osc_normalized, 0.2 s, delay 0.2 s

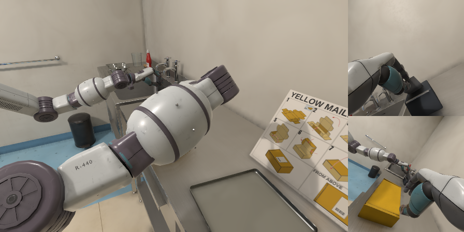R 881 -153 205, 5 40 -91, 13 90 41, 43, tips 21 26 153, 30 90 154, 6 90 154. L 980 377 146, 75 10 -65, -65 -7 -76, 0, tips 21 -48 153, 30 -67 154, 6 -66 153. Base. Camera 579 -737 523, 36 81 -46, 91 -41 -2

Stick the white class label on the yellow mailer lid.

[0.000, 0.000, 0.000, 0.000, 0.000, 0.000, 0.27, 0.000, 0.000, 0.000, 0.000, 0.000, 0.000, 0.000, 0.000, 0.000, -0.082, -0.227, 0.110, 0.042, 0.016, -0.057, 1.00, 0.000, 0.000, 0.000, 0.000, 0.000, 0.000, 0.000, 0.000, 0.000, 0.000, 0.000, 0.000]
